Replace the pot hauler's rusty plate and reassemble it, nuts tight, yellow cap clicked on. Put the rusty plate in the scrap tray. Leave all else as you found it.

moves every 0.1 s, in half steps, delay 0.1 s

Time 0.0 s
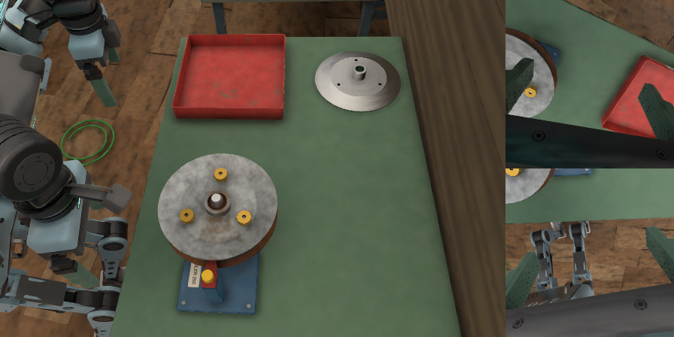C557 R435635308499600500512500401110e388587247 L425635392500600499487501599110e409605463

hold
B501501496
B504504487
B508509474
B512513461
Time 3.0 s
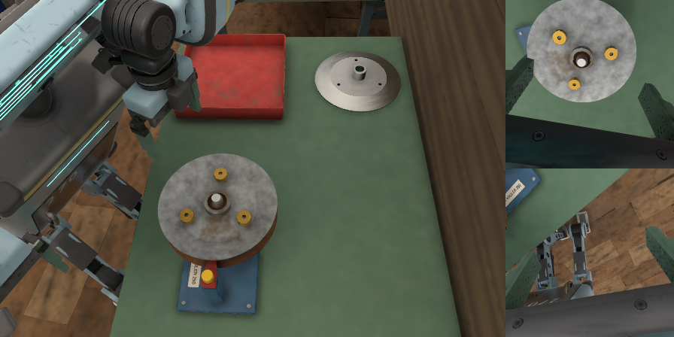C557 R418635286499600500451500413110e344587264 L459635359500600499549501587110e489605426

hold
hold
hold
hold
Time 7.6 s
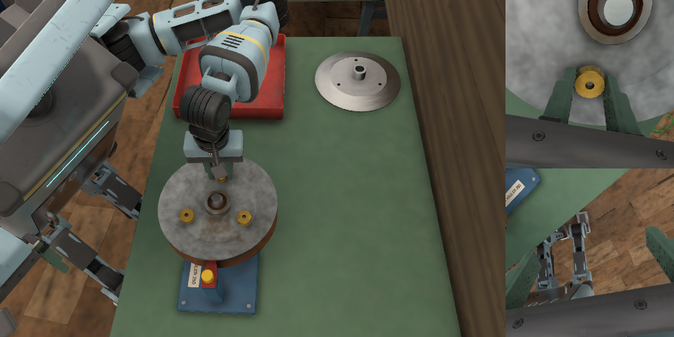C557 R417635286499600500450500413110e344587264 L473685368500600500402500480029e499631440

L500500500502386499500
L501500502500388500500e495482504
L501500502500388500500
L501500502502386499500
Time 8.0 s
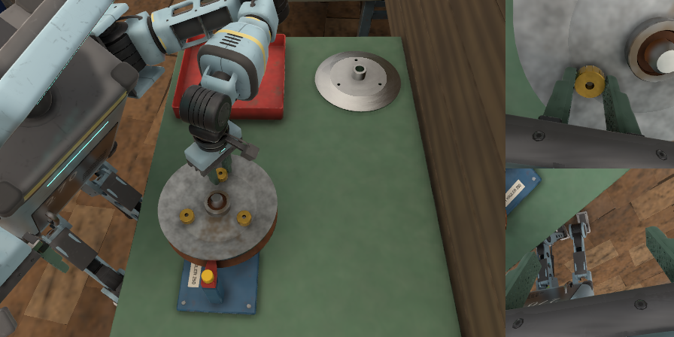C557 R417635286499600500450500413110e344587264 L473685367500600500450500413029e498627440

L501500502502386499500e494482495
L501500502502388499500
L501500502502388499500
L501500502502394499500e493478498
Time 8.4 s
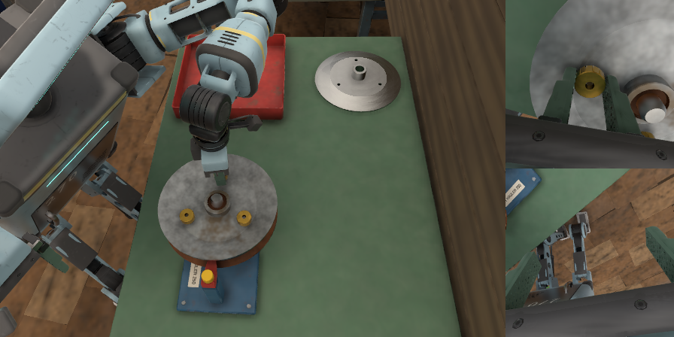C557 R417635286499600500451500413110e344587264 L472685367500600499532499405029e497624440

L501500502502434499500
L501500502502476499500
hold
hold
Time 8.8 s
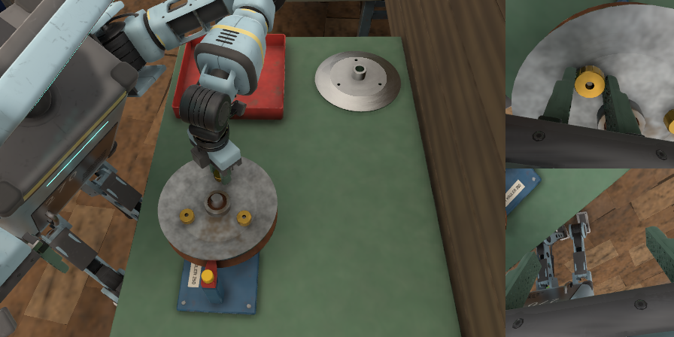C557 R417635286499600500450500413110e344587264 L472685367500600499566500425029e496622440

L501500502502500499510
L501500502502500499508
hold
hold
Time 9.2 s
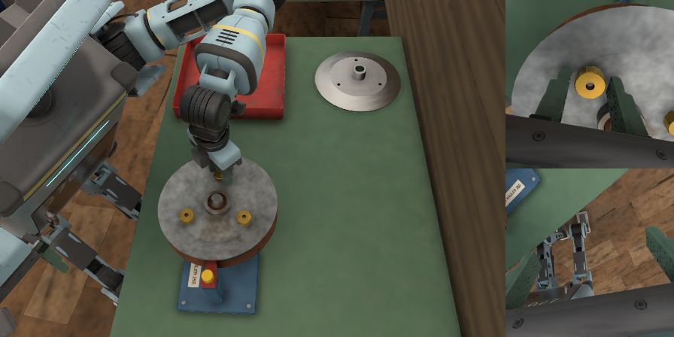C557 R418635286499600500451500413110e344587264 L473685368500600500566500425037e496622440

L500500500500508500500
L500500500500548500500
L500500500500590500500
L500500500500608500500
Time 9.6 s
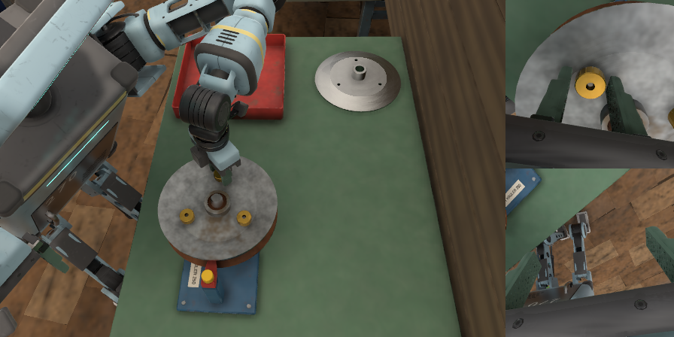C557 R417635286499600500450500413110e344587264 L473685368500600500546500411037e497624440

L500500500500612500500e504514499
L500500500500614500500
L500500500500614500500
L500500500501612502500e504514499
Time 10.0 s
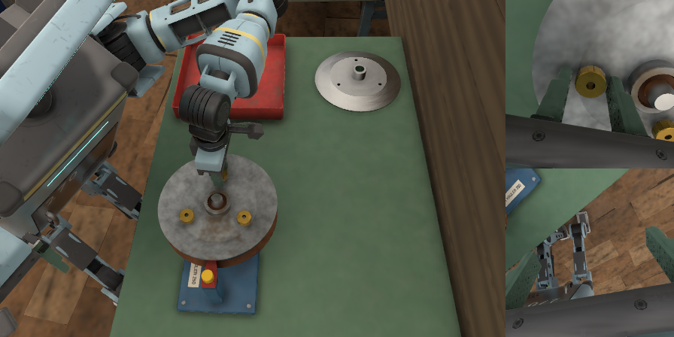C557 R417635286499600500450500413110e344587264 L473685368500600500465500406037e498628440

L500500500501612502500
L499500498500612500500
L500502500500612500500e504516501
L500500500500614500500
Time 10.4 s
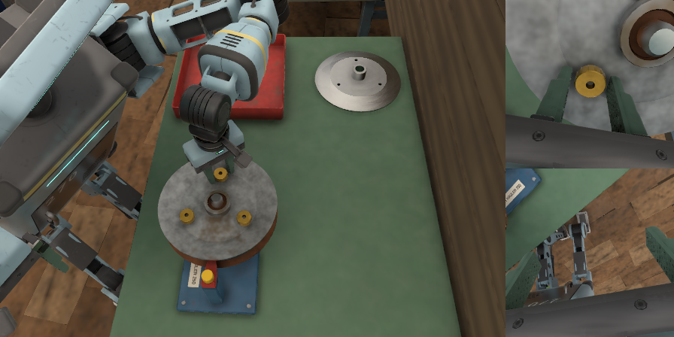C557 R418635286499600500450500413110e344587264 L473685368500600500407500464037e499631440

L500500500500614500500e502510499
L499500498500612500500
L500500500501612502500
L500500500501612502500e504516499
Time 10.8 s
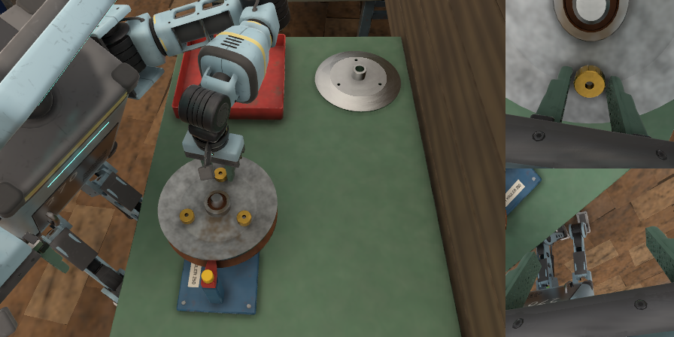C557 R417635286499600500451500413110e344588264 L473685368500600500411500546037e500634439

L500500500500612500500
L500500500500614500500e502510499
L500502500501614502500
L500498500500612500500
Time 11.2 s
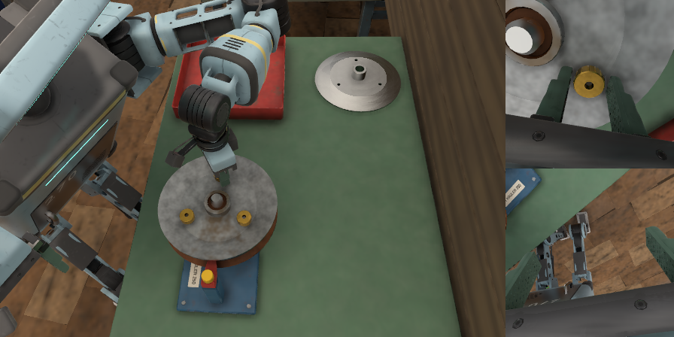C557 R418636286499600500450500413110e344587264 L473686368500600500476500597037e500637439

L500500500500612500500e504508499
L500502500500614500500
L499500498500614500500
L498500501501612502500e502512499
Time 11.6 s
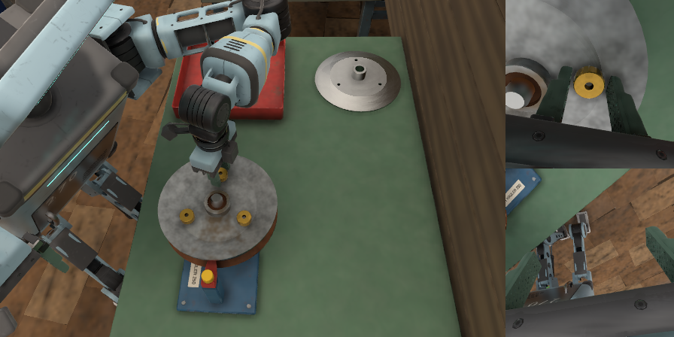C557 R417635286499600500451500413110e344587264 L473685368500600500557500582037e501640438

L500500500501612502500
L500500500500612500500
L500500500500606500463e501510496
L500500500500566500500
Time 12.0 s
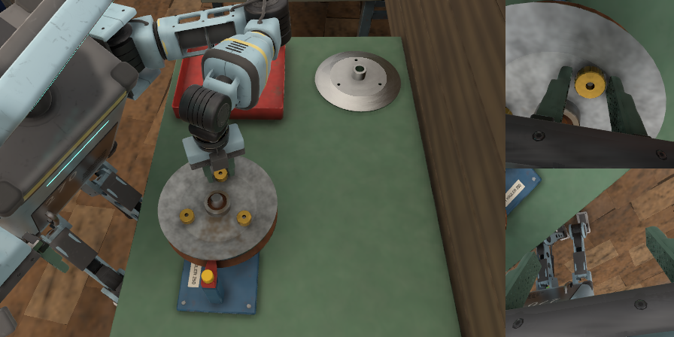C557 R418635286499600500451500413110e344587264 L472685368500600500599500513036e501642438

L498500501500524500500
hold
L498500501500492500500
L498500501500452500500
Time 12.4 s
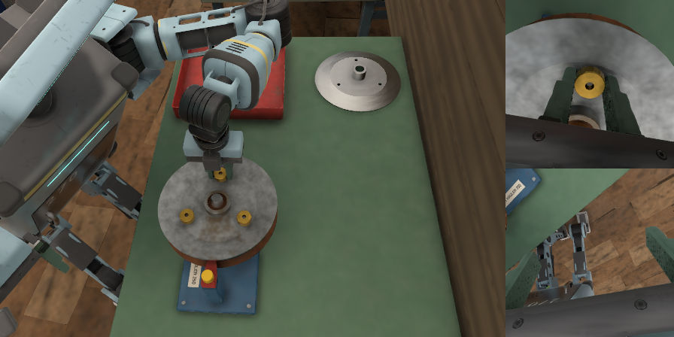C557 R418635286499600500451500413110e344587264 L473685368500600500600500494029e501643438

L498500501500410500500e499488504
L500500500500390500500
L500500500500386500500
L500500500500386500500e499482502
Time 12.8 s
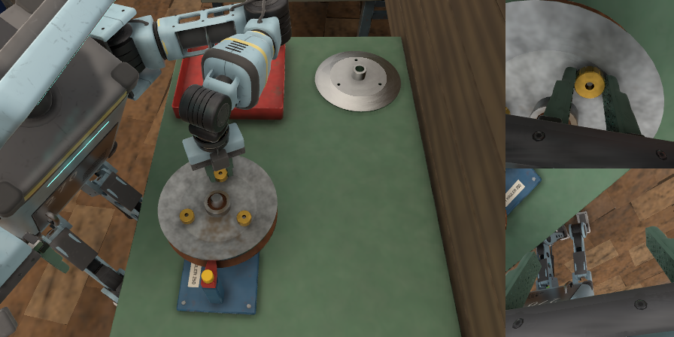C557 R417635286499600500450500413110e344587264 L473685368500600500583500556029e501641439

L500500500500386500500
L500500500500386500500
L500500500502386499500
L500500500502388499500e499484502
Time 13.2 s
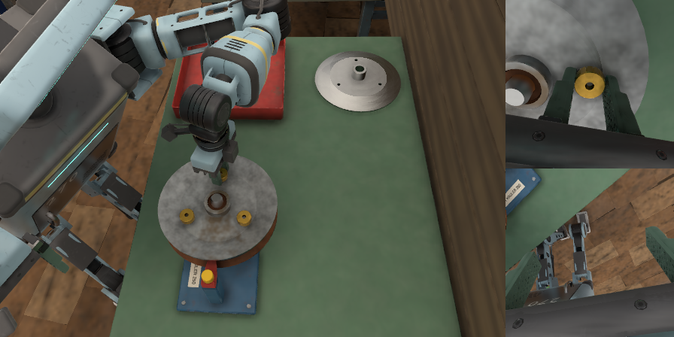C557 R417635286499600500451500413110e344588264 L473685368500600500513500599029e500638439

L500500500502388499500
L501500502502386499500
L501500502502386499500e498486501
L501500502502388499500
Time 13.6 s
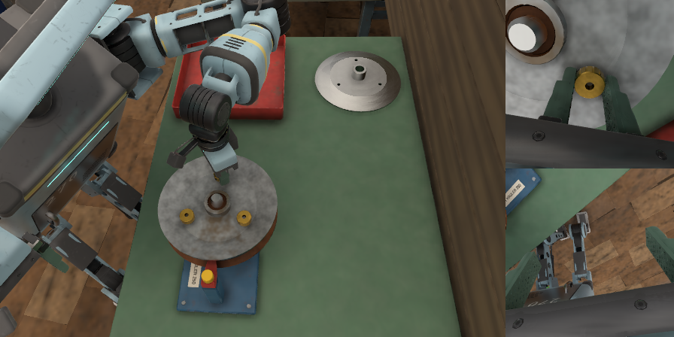C557 R417635286499600500450500413110e344587264 L473685367500600499434500575029e500635440

L501500502502388499500e495478497
L501500502502386499500
L501500502502386499500
L501500502502388499500e496482499
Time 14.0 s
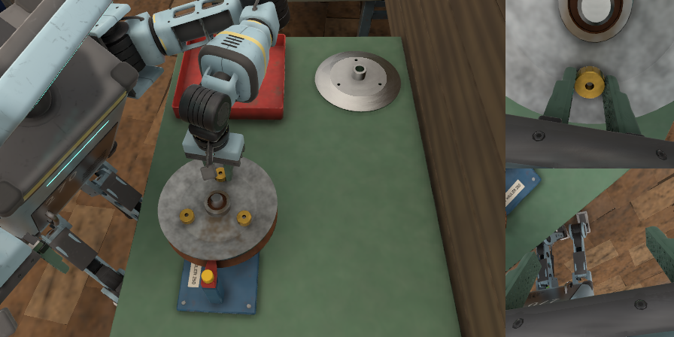C557 R417636286499600500450500413110e344587264 L473685367500600499400500501029e499631440

L499500502502388499500
L499500502502386499500
L499500502502388499500
L499500502502388499500e496480499
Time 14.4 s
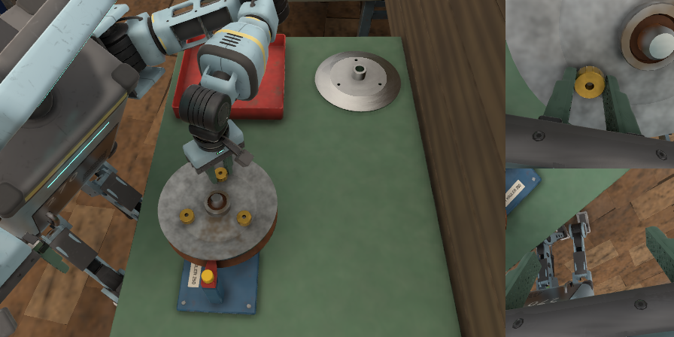C557 R418635286499600500451500413110e344588264 L473685367500600500433500426029e498628440

L499500502502386499500
L499500502502386499500
L499500502502388499500e494478500
L499500502502388499500
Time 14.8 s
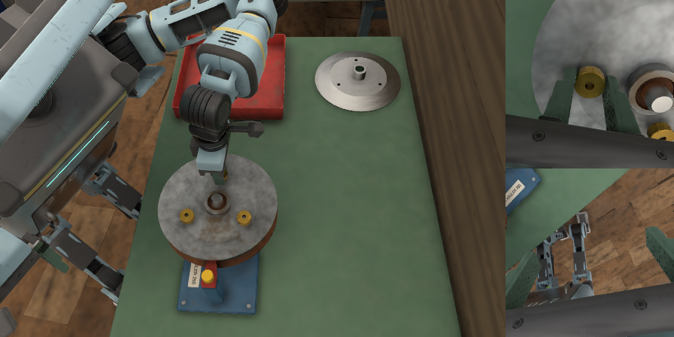C557 R418636286499600500450500413110e344587264 L473685367500600500511500401029e497624440

L499500502502396499500
L499500502502434499500
hold
L501500502500496500500
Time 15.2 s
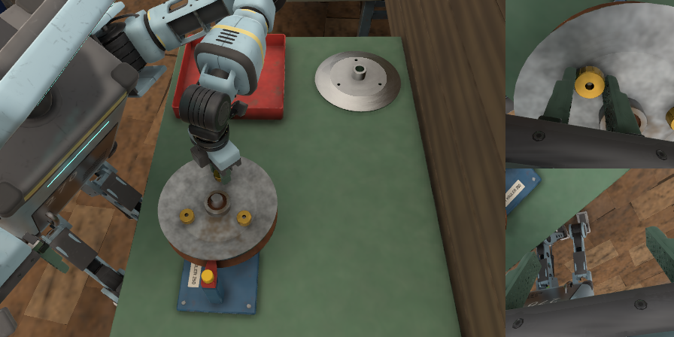C557 R418635286499600500450500413110e344587264 L473685367500600500566500425029e496622440

hold
hold
L501500502502502499510
L501500502502502499508
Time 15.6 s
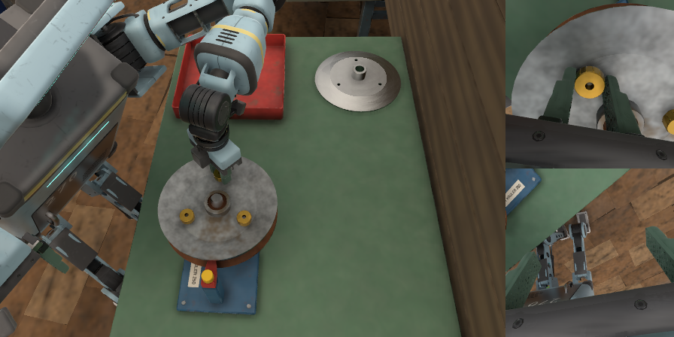C557 R417635286499600500450500413110e344587264 L473685367500600500567500425029e496622440

L500500500
hold
L500500500500508500500
L500500500500546500500
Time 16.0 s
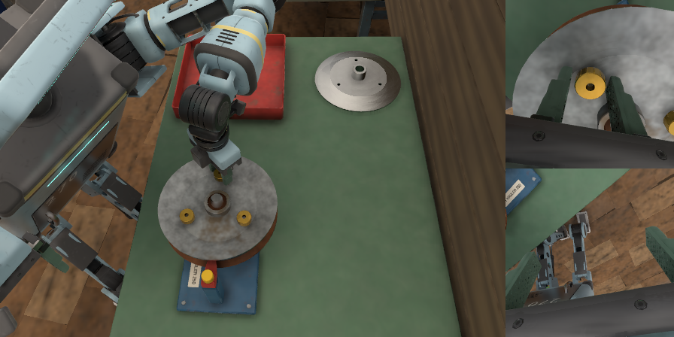C557 R418635286499600500451500413110e344587264 L473685368500600500566500425037e496622440

L500500500500588500500e504512501
L500500500501610502500
L500500500501614502500e505514503
L499500498498612501500
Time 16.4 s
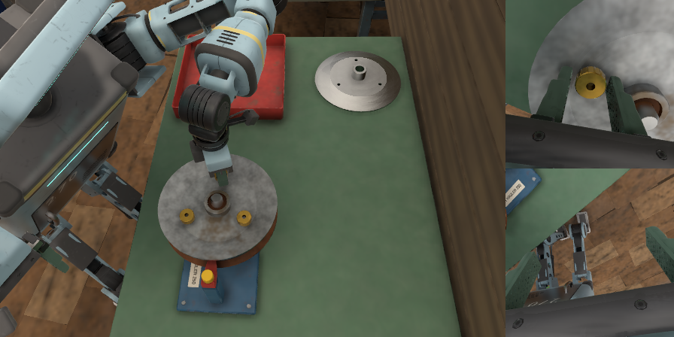C557 R418635286499600500451500413110e344587264 L473685368500600500496500400037e497625440

L500500500500612500500
L500500500500612500500
L500500500500614500500e503514497
L498500501501614502500
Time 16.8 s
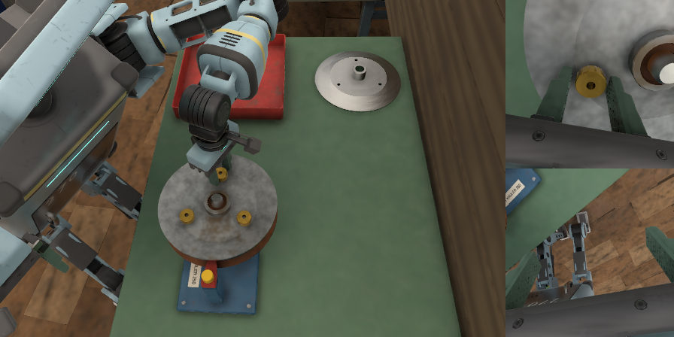C557 R418635286499600500450500413110e344587264 L473685368500600500430500429037e498629440

L498500499501612502500e504512499
L500502500500612500500
L502500499500612500500
L500500500500612500500e502510501
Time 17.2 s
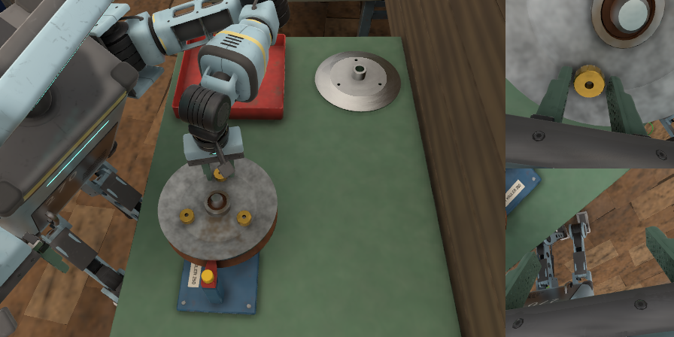C557 R418636286499600500450500413110e344587264 L473685368500600500400500505037e499633439

L500500500500614500500
L500500500500614500500
L499500498501612502500e503514497
L500500500501612502500
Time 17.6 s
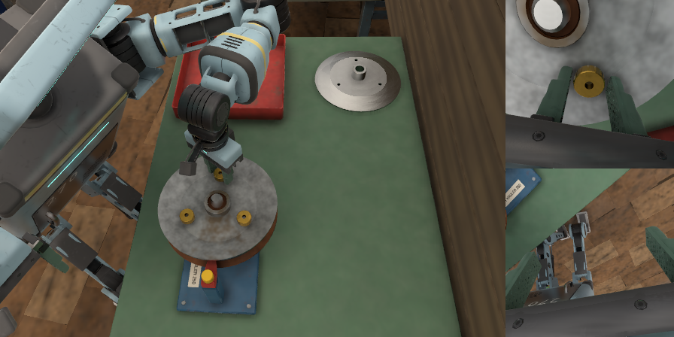C557 R417635286499600500451500413110e344587264 L473685368501600500438500578037e500635439

L500500500500614500500
L500500500500614500500e502512499
L500500500500612500500
L500500500501612502500
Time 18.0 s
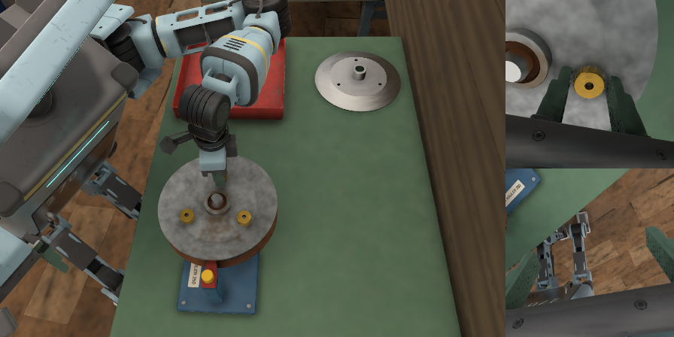C557 R418636286499600500450500413110e344587264 L473685368500600500518500598037e500638439

L500500500501612502500e501510496
L500500500500612500500
L500500500500614500500
L500500500500614500500e502512499
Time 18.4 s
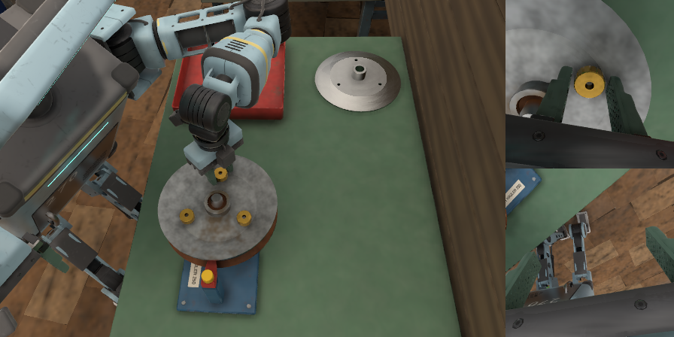C557 R418635286499600500450500413110e344587264 L473685368500600500585500552037e501642438

L500500500500604500463
L500500500500566500500
hold
hold
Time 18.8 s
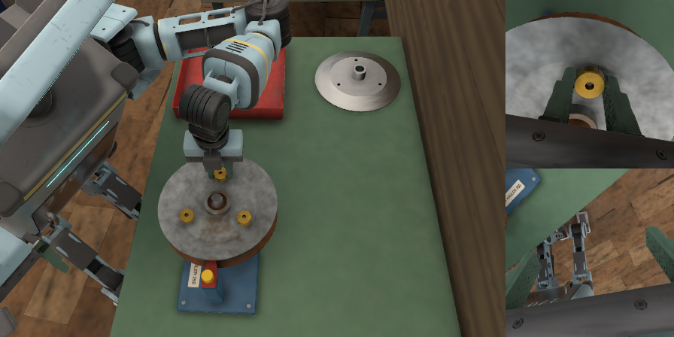C557 R418635286499600500451500413110e344587264 L473685368500600500600500494029e501643438

L498500499500492500500
L498500499500452500500e501492502
Re500500500 L498500499500410500500
L500500500500390500500
